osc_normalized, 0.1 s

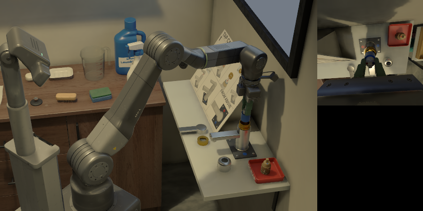R 646 -254 1054, 0 0 -100, -66 -75 0, 24. Base. Camera -775 -910 2183, 64 49 -59, 61 -79 1

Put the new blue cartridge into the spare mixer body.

[-0.001, 0.001, -0.012, 0.000, 0.000, 0.000, 1.00, 0.000, 0.000, 0.000]
